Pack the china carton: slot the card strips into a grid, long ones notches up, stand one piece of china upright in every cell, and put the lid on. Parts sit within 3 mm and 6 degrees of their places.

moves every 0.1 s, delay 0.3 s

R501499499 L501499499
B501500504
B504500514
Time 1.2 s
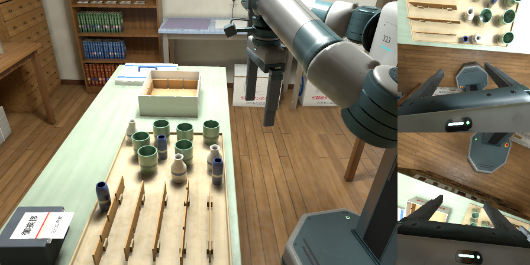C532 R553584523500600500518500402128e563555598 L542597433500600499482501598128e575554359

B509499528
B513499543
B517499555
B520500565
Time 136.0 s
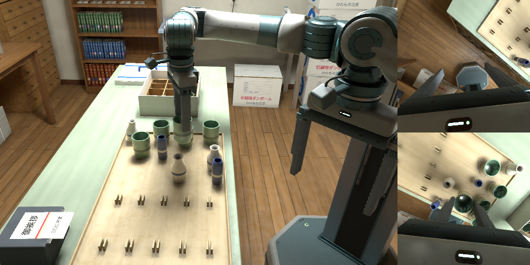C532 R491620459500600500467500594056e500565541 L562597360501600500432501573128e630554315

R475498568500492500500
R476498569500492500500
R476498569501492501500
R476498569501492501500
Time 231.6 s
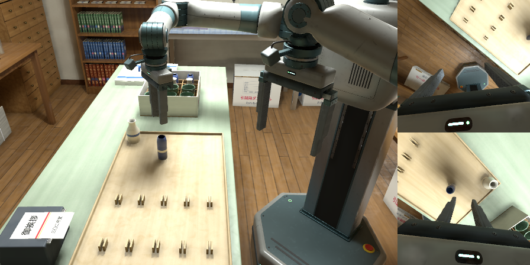C532 R473628476500600500447500585048e483561560 L552597400501600499432501573128e620554356

hold
hold
hold
hold
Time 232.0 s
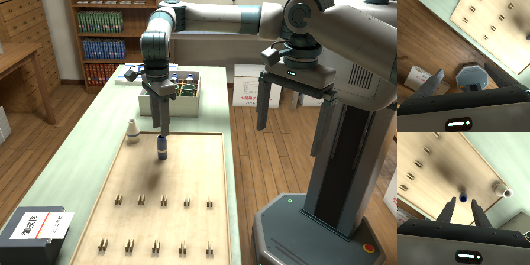C532 R474631465500600500447500585048e481562550 L552597400501600499432501573128e620554356

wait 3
R501505500
R501512500
R501521500e499508496
R501526500e499509496
R502525500
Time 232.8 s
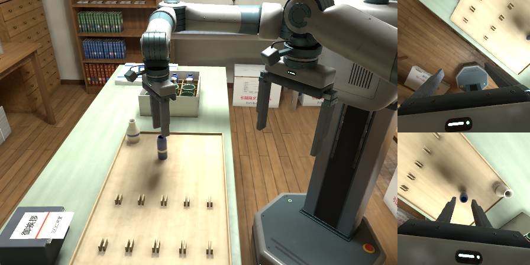C532 R474631465500600500447500585048e481562550 L552596400501600499432501573128e620554356

R502521500
R502513500
hold
hold
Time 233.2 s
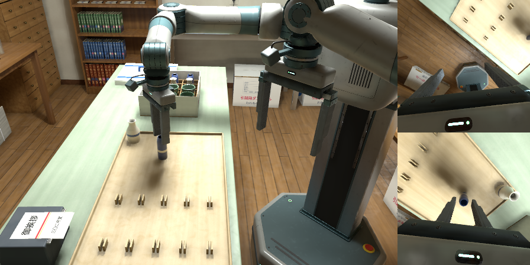C532 R474639465500600500447500585048e481565550 L552597400501600499432501573128e620554356

R501499500
R501499500500500500473
hold
hold
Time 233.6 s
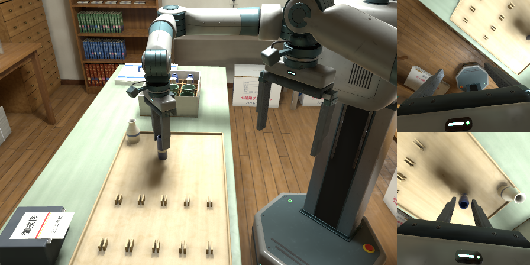C532 R475643465500600500447500585048e481566550 L552596400501600499432501573128e620554356

hold
R501498500500500500492
hold
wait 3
R502491500
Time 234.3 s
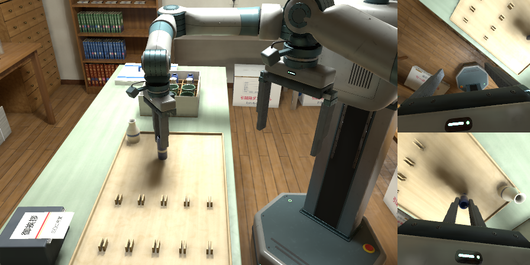C532 R474643465500600500447500585029e481567550 L552597400501600499432501573128e620554356

R501482500
R501470500
R501463500
R502464500
R502471500
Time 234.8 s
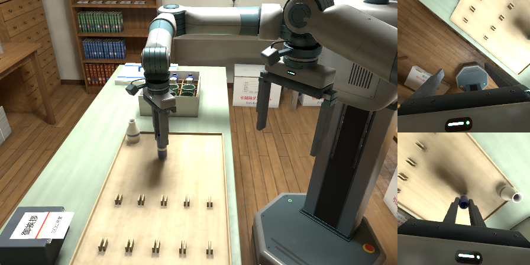C532 R474640465500600500447500585029e481566550 L552597400501600499432501573128e620554356

R502482500
hold
hold
hold
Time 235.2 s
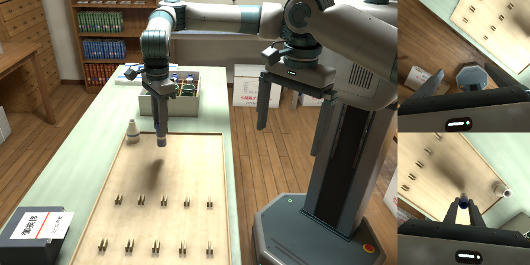C532 R474629465500600500447500585029e481562550 L552596400501600499432501573128e620554356

R501494500
R501488500
R501479500
R501473503
R500467518500498501500
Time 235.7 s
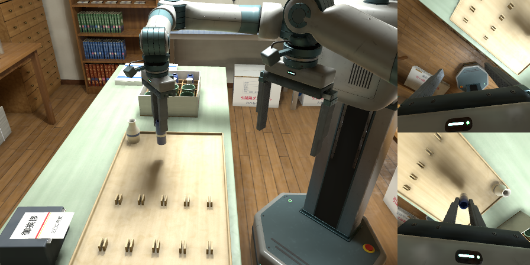C532 R474628465500600500447500585029e481561550 L552597400501600499432501573128e620554356

R498466537500495500500e506487530
R496475555500493500500e510492547
R494485567500491500500e514499557
R494495571501490500500e518504562
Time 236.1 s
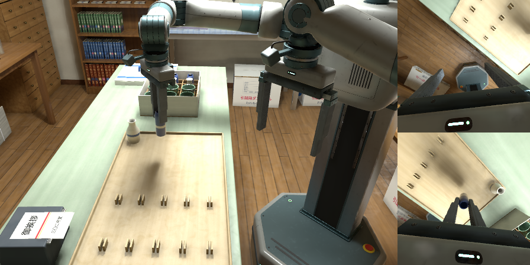C532 R474620467500600500446500584029e481558551 L552597400501600500432501573128e620554356

R493498573501490500500
R494499572501490500500
R494498572501490500500
R494498572501490500500
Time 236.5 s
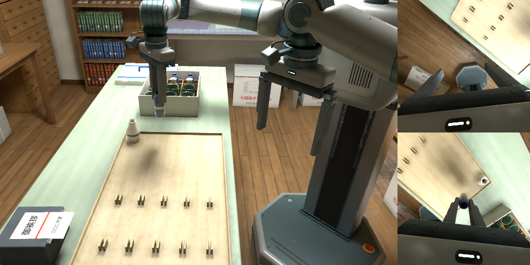C532 R472615488499600499438500578029e485556570 L552596400501600499432501573128e620554356

R494499573501490500500
R494499573500490500500
R494499573500490500500
R494498573500490500500
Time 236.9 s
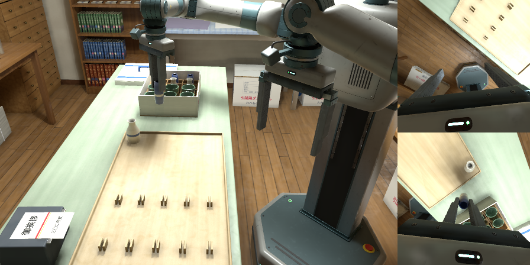C532 R469615512499600500429500571029e494559590 L552596400501600500432501573128e620555356

R494498572501490500500
R494498572501490500500
R494498572501490500500
R493499573501490500500
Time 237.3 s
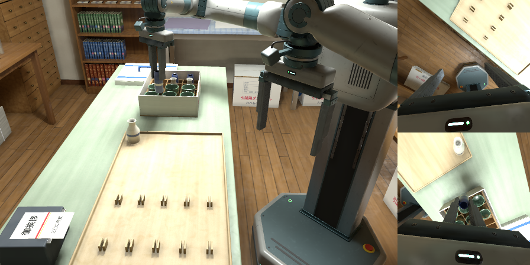C532 R466615536500600499422500562029e506563607 L552596400501600499432501573128e620555356

R494499573501489500500
R494499573501489500500e532508523
R494498573501490501500e530508521
R494499572501490501500e526509517
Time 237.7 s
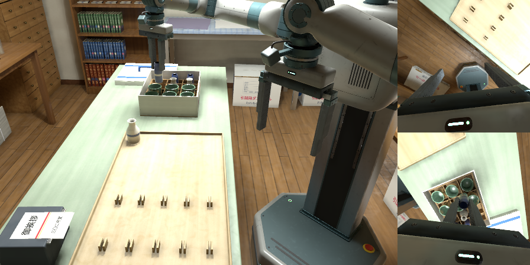C532 R463615559500600499415501553029e518566619 L552596400501600500432501573128e620555356

R494501570501491501500e525503516
R495506560501492500500e521497513
R497510547501494500500
R498508529
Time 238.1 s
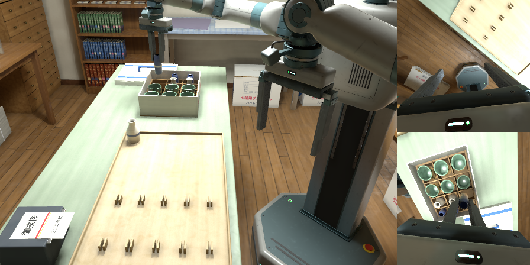C532 R460615583500600500409500542029e528568627 L552596400501600499432501573128e620555355

hold
hold
hold
hold
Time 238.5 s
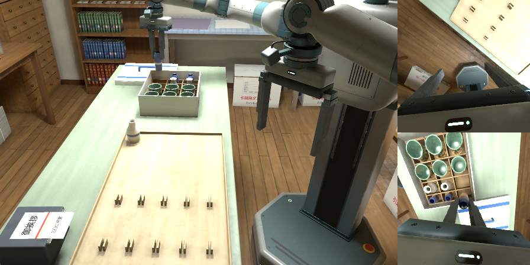C532 R459618597500600500407500536029e535568631 L552596400501600499432501573128e620555355

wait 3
R502508500
R502518500
R502530500
R502536500499500501500
R502540500e503505501
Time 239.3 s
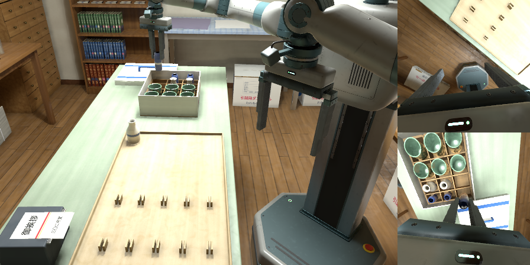C532 R458618598500600500407500536029e535568631 L552596400501600499432501573128e620555356

R502540500
R501536499
R501530499
R501522500
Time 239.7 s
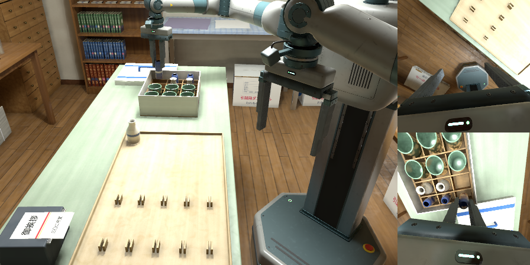C532 R459630598500600500407500536029e537568632 L552596400501600499432501573128e620555356

R501515500
R502509500
hold
R502500500
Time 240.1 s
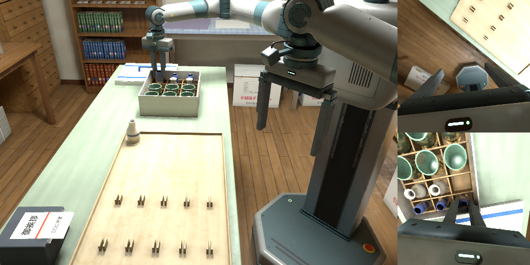C532 R459641598500600500407500536029e537569632 L552597400501600499432501573128e620554355

hold
hold
R501499500500500500515
R501499500500500500507
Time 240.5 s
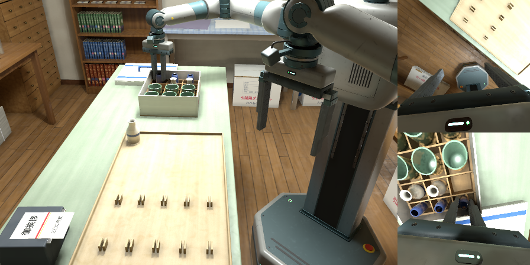C532 R459643598499600500407500536029e537569633 L552596400501600499432501573128e620554355

hold
hold
hold
hold
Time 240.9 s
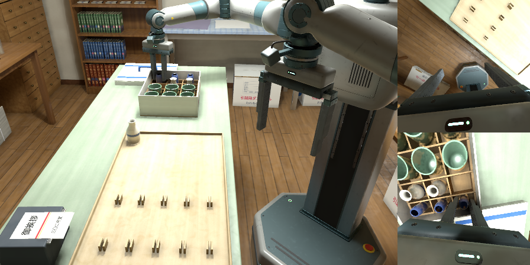C532 R459644598500600500407500536036e537569632 L552596400501600499432501573128e620554355

R501491500
R501482500
R501469500e498501499
R501461497e496501498
R499462479e487501493
R497468459
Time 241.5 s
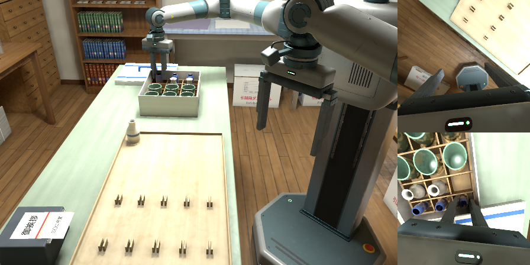C532 R459641598500600500407500536036e537569632 L552596400501600499432501573128e620554355

R494480441
R493490433
R493496430
R493499430
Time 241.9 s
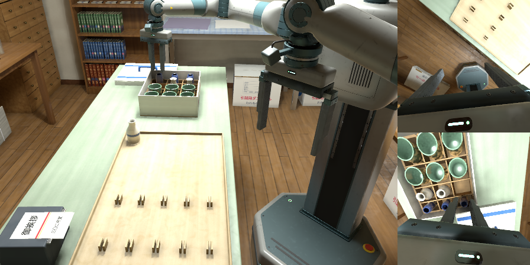C532 R458629591499600499407500536036e535569631 L552596400501600499432501573128e620554355

R493499430
R493499429500500500509
R493498429
R493498429
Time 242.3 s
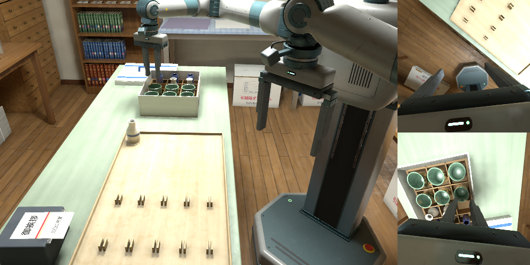C532 R455628568500600500407500536036e523566624 L552597400501600499432501573128e620554355

R493498429
R493499429499500500500
R493499429
R493499429e464494447 Le498501501
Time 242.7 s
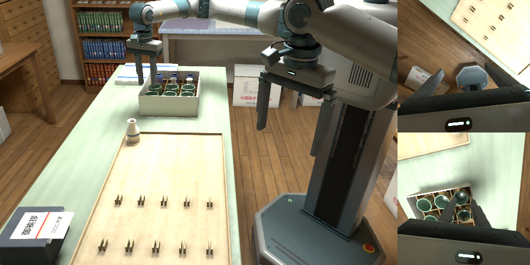C532 R453628545500600501407500536045e510564612 L552597400501600499432501573128e620554355

R493498429
R492498429
R493499429
R493501431
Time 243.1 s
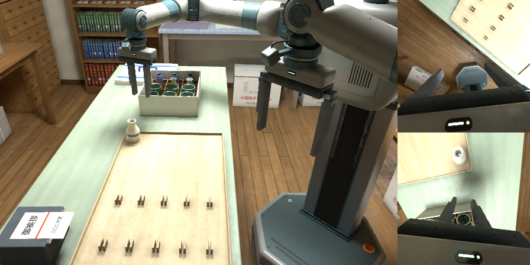C532 R450628522500600500407500536045e497563596 L552596400501600499432501573128e620554355

R494505441
R496509455
R498508473
R500505487
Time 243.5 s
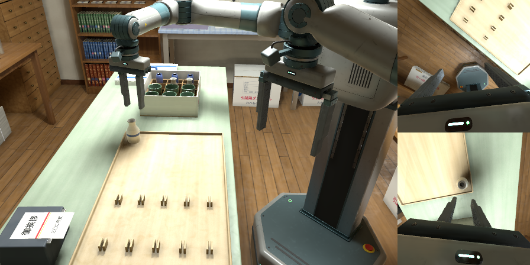C532 R448629499500600500407500536045e488562577 L552597400501600499432501573128e620554355

hold
hold
hold
hold
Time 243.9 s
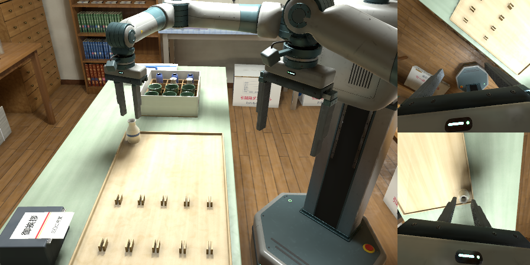C532 R447631490500600500407500536045e484563567 L552597400501600499432501573128e620554356

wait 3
R501507500
R501517500
R501525500
R501525500
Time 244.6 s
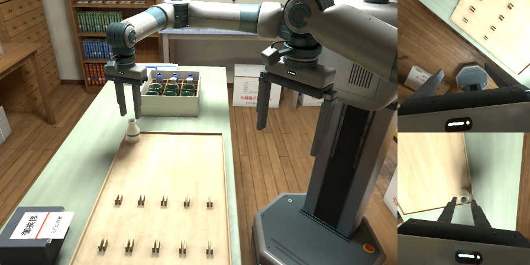C532 R447631490500600500407500536045e484563567 L552596400501600499432501573128e620554356

R502517500e498503497
R502509500e500501497
hold
hold
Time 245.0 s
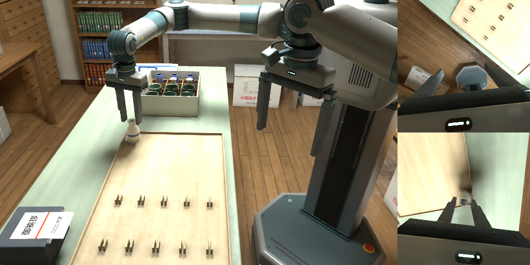C532 R446638490500600500407500536045e484565566 L552597400501600499432501573128e620554356

hold
R501498500500501500473
hold
hold
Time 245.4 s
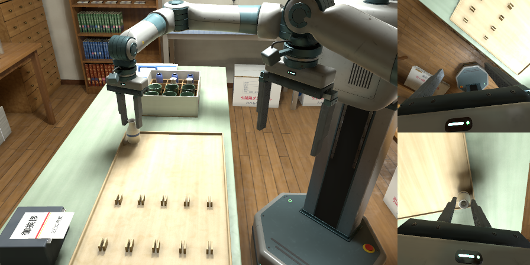C532 R447641490500600500407500536045e484565566 L552596400501600499432501573128e620555356

hold
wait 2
R502491500
R502482500
R501469500
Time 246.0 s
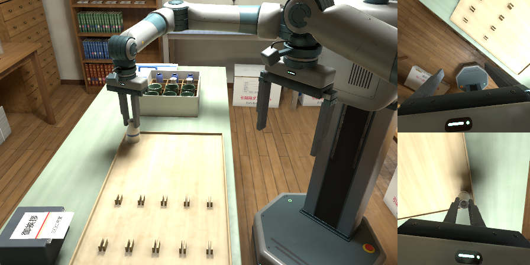C532 R446641490500600500407500537028e484565566 L552596400501600499432501573128e620555356

R501462500
R501463500
R502471500
R502482500
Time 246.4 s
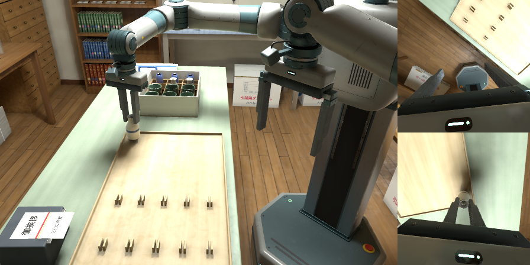C532 R446635490500600500407500537028e484564567 L552596400501600499432501573128e620555356

hold
hold
hold
hold
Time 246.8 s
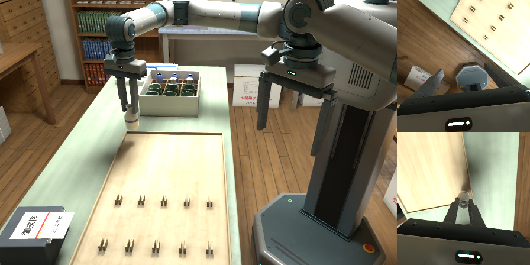C532 R447626490500600500407500537028e484561567 L552596400501600499432501573128e620555356

R501493500
R501487500
R501479500
R502473503
R504468518
R506466536
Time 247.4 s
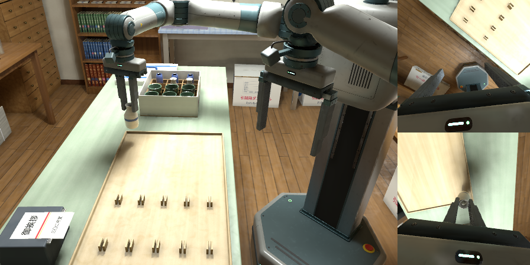C532 R446625490500600500407500537028e484560567 L552596400501600499432501573128e620555356

R509474554
R510485564
R511494569
R511498570
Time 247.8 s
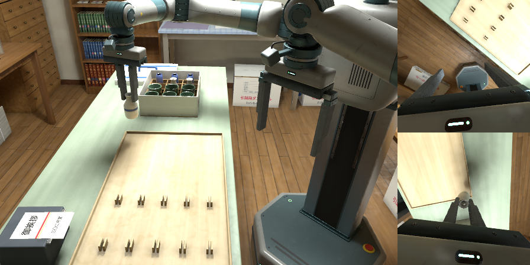C532 R447616494500600500407500537028e486558570 L552597400501600500432501573128e620555356

R511498570
R511498570
R511498570
R511499571
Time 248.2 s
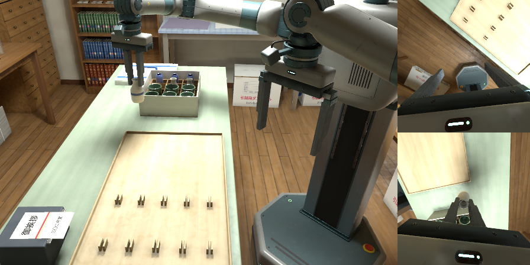C532 R449613516500600499407500537028e493559588 L552596400501600499432501573128e620555356

R511499571
R511499570
R511498570
R511498570e536512533 Le497501501
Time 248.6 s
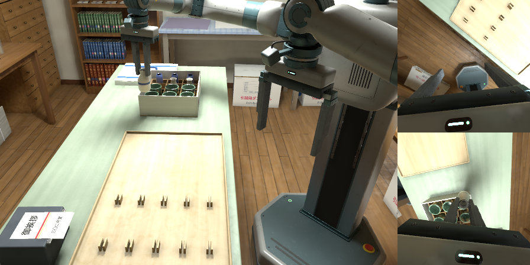C532 R452612538500600499407500537028e504562605 L552596400501600500432501573128e620555355

R511499571
R511501568
R510506558
R508509545
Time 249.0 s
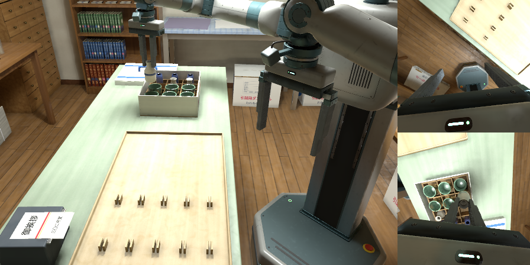C532 R455612561500600499407500537028e516565618 L552596400501600500432501573128e620555355

R505508527
hold
R502501504
hold
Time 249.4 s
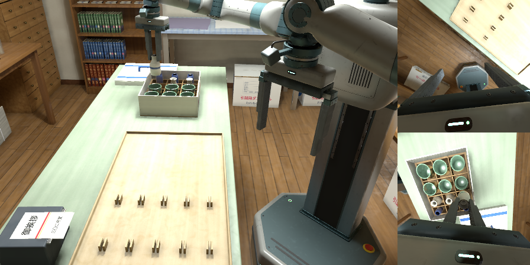C532 R458614581500600499407500537028e527569626 L552596400501600499432501573128e620555355

hold
hold
hold
hold
